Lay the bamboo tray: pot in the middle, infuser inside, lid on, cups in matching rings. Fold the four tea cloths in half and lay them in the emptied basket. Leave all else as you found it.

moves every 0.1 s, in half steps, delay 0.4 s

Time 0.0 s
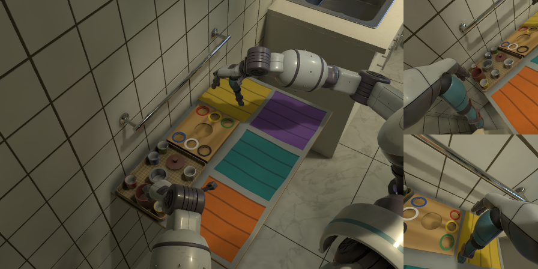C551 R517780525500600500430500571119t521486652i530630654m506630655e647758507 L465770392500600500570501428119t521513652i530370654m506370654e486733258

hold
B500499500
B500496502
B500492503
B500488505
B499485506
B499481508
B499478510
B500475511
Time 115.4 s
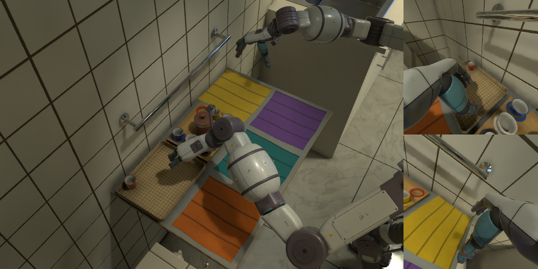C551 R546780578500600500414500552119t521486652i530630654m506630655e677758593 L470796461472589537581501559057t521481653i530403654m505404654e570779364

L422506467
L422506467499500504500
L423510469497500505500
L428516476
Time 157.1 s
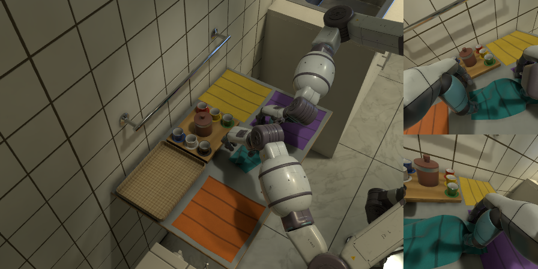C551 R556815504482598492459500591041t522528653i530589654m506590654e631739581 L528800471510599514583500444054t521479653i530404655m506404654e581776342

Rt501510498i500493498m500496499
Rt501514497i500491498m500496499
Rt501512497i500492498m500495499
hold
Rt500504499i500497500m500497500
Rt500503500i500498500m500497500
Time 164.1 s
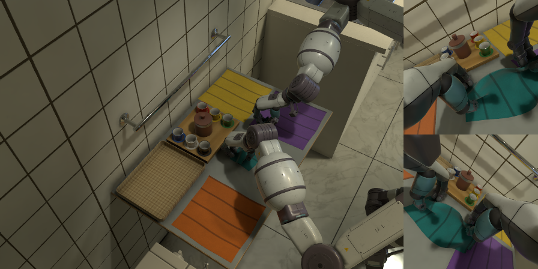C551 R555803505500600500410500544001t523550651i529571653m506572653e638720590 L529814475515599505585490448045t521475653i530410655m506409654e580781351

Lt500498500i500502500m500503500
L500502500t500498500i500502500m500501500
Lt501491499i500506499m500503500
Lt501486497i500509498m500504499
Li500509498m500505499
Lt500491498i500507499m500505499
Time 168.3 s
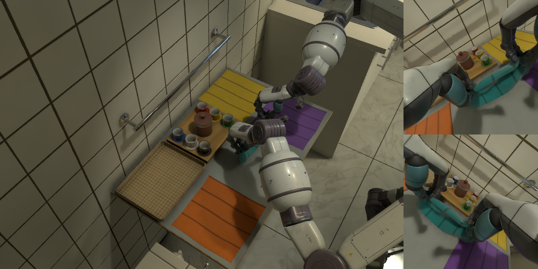C551 R556793505494600499409495541001t523550651i529571653m506573653e642715593 L529796472504600508577502436000t521450651i530429654m506430653e579773344

R502488500i500495499 L501478494501506504500
R502490500500500502500 L501484496
L500490498502502502500
R500496502t500507498m500497499 L500494500
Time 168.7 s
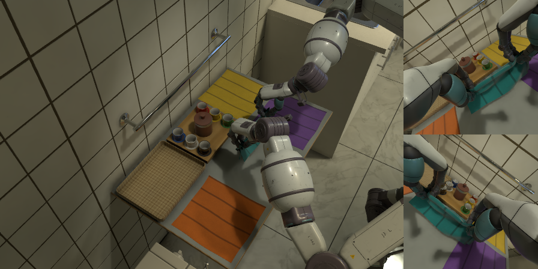C551 R555789505492600499408493540001t523550651i529571653m506573653e643713594 L529790471500600509574506433000t521450651i530430654m506431653e578770341

Ri500495498
hold
R500502500i500494498
hold
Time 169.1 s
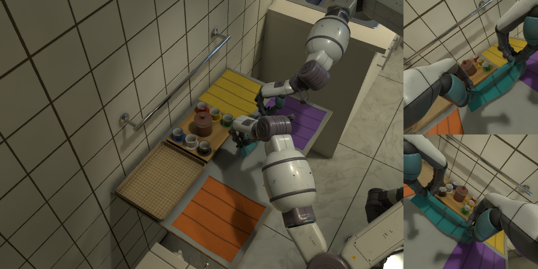C551 R556786505490599498408492539001t523550651i529570653m506573653e644712594 L530785470498600510571508430000t521450651i530431654m506431652e578769340

hold
hold
hold
hold
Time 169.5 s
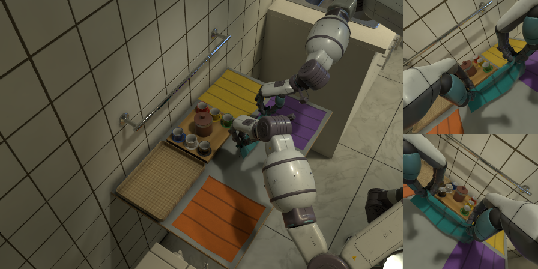C551 R556786505490599498408492539001t523550651i529570653m506572653e644712594 L530785470497599510571509430000t521450651i530431654m506431652e578769340

hold
R495498497 L495498495
R489496492502500502500 L488496490
R481492483 L482494485500502502500e498484486
R474492476502500502500 L476492477
R467490469502498502500 L469488470500500502500
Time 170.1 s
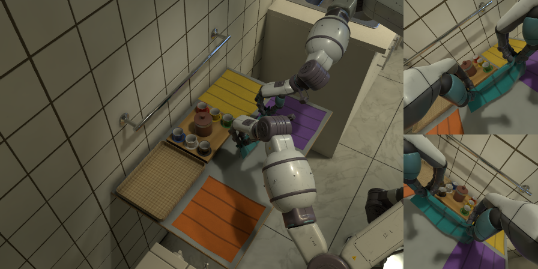C551 R556786505490600498408492539001t523550651i529570653m506572653e644712594 L530785470497599510571509430000t521450651i530431654m506431652e578769340

R462490463502500502500 L462488465501500504500
R459490458502500502500 L460490461
R457490456504500501500 L460492460500500502500
R457492456e447492455 L457494456501500504500
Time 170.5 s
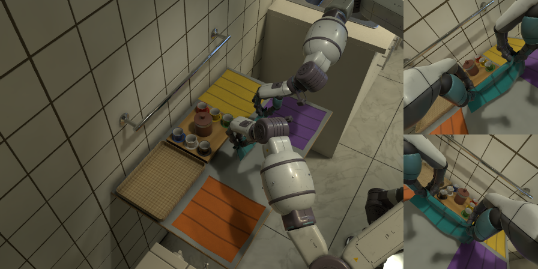C551 R552785502489599500408490539001t523550651i529570653m506572653e639712591 L526784466497599510570509430000t521450651i530431654m506431652e578766337

R459494454503500504500e451494457 L457496456
R459496454e453498456 L459496456503500504500
R461498453503500504500 L459496454
R461500453503500504500 L461500453502500502500
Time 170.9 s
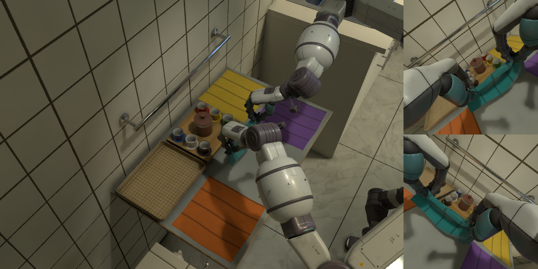C551 R543783493488599502408489538001t523550651i529570653m506572653e629712583 L518782458495599510570511430000t521450651i530431654m506431652e579763332

R459498454 L459500454503500504500
R459500456501500504500 L461502453
R461500453 L458500452
R461500453503500504500 L459498454502500502500
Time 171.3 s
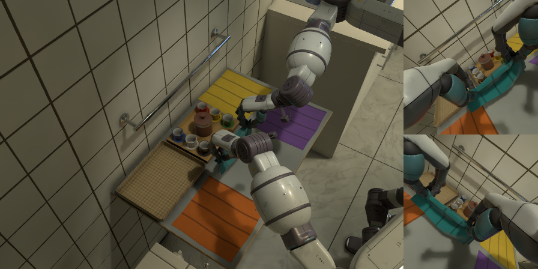C551 R534782483487599503409487538001t523550651i529570653m506572653e618711573 L509781449492599511570513430000t521450651i530431654m506431652e582759325

R461500453 L459500454503500504500e511482478
R461500453 L461502453
R461500453501498504500 L461500453
R459500456 L459500454502498502500
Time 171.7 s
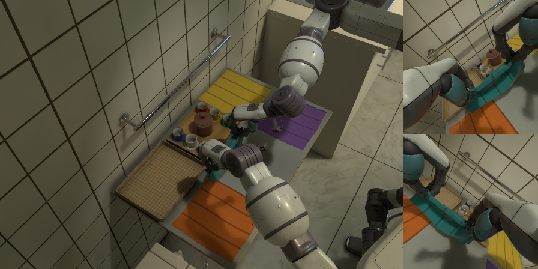C551 R525782473485599504409484538001t523550651i529570653m506572653e610712563 L500781439491599512569515430000t521450651i530431654m506431652e584757320

R457500456503500504500 L455498456503498504500
R454500460 L452500461
R450500465503500504500 L451502467501500504500
R446500476503500506500 L446502476503500506500
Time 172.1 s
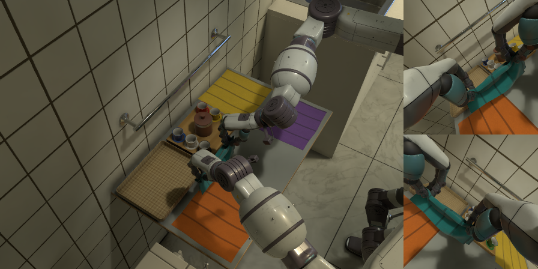C551 R517782463483598505409483538001t523550651i529570653m506572653e602712552 L492781428489599513569517430000t521450651i530431654m506431652e586753316

R443502484503500508500 L443504484503500508500
R441504497503500510500 L441504495505500507500
R440504507503500510500 L440504505505500507500
R444504516503500508500 L442504517503500508500
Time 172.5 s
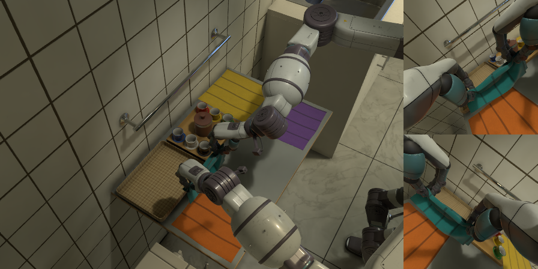C551 R507782454482598507409481537001t523550651i529570653m506572653e597713541 L481781420487598514569519430000t521449651i530431654m506431652e586753316

R445504524505500507500 L445504522503498508500
R445506526505500509500 L447506526505498507500e476508540
R446508528505500509500 L447506526505500509500
R448508530505500507500 L447508526503500510500
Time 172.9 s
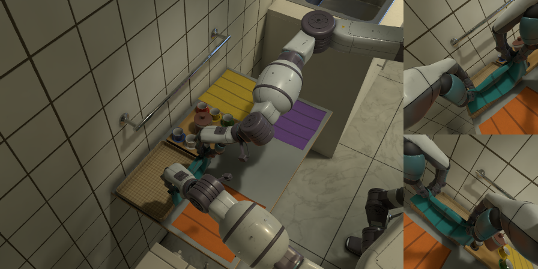C551 R494783452477597510410475537001t523550651i529570653m506572653e593714533 L468781418483597518568525431000t521449651i530431654m506431652e583755322

R448510530503498508500 L448512530503500508500
R448512532503498508500 L448512532503500508500
R448514534503500508500 L450514532503498506500
R450514534503500506500 L452514531503498506500
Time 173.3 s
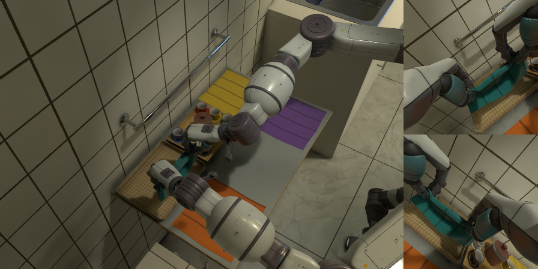C551 R482784458472595513412469536001t523550651i529570653m506572653e592715529 L456782423478595521567530432000t521449651i530431654m506431652e577757331

R452516533503500506500 L452516531503500506500
R454516533503500506500 L454516531503500506500
R456516533503500506500 L456516531503500506500
R460514530503500506500 L461514526501498506500
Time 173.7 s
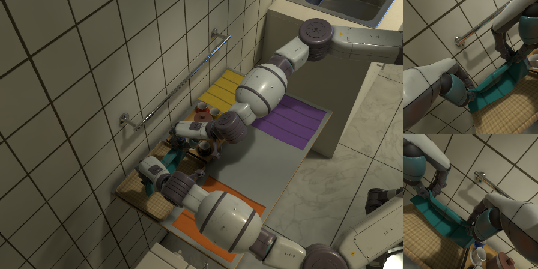C551 R470786464468594515413465535001t523550651i529570653m506572653e591717526 L445785430474594524565535433000t521449651i530431654m506431652e571760343

R467512525e501532490 L469510523501498504500
R475508520503500504500e501536492 L476508518501500504500
R480510517503500504500t500507498e503530495 L480508513501500504500
R485506510 L485504510
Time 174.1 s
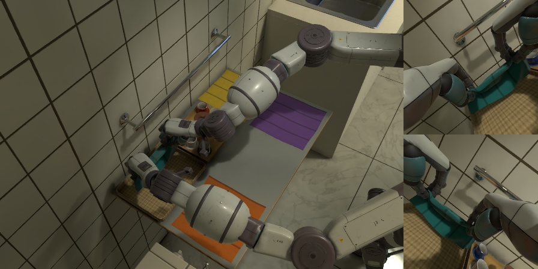C551 R461789470466592517414462534001t523550651i529570653m506572653e590720522 L436788436472592526564538433000t521449651i530431654m506431652e566761355

R493506507m500497499 L491504505
R497500505500500502500
hold
R500500500500500502500t500507498
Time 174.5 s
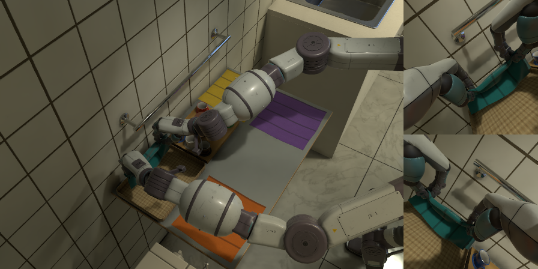C551 R454791475464591519415459534000t523550651i529570654m506572653e590726519 L429790441469591527563541434000t521449651i530431654m506431652e563760363

R500500500
hold
Rt500508497i500493498m501497499
hold
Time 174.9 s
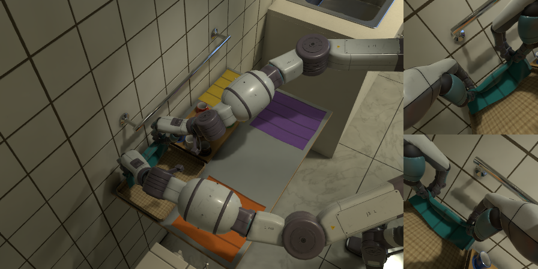C551 R452792476463591519415459533000t523550651i529571654m505572653e590727519 L427791441469591527563541434000t521449651i530431654m506431652e563760365

hold
Rm500496499
hold
R504502497 L504502497
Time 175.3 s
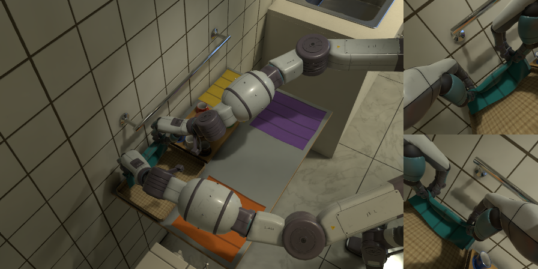C551 R452792476462591519416458533000t523551651i530571654m506572654e590727519 L427791441469591526563541434000t521449651i530431654m506431652e563760365

R507504495 L509502493
R515506492 L514506488
R521508489502502498500 L520508485502498502500
R522512487 L524510482e518512461
R520514485e505518505 L524514482
R520516485502500498500e505522503 L520516485
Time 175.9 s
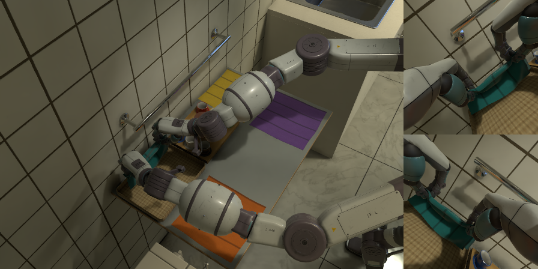C551 R454792475462591519416458533000t523550651i530570654m506571654e590728519 L429791440469591526563541434000t521449651i530431654m506431652e563761364

R520522487e502516502 L521524489
R517522489e500500500 L516522487498500498500
R517526489500500498500e500500498 L516524487
R517524489e500504498 L516524487
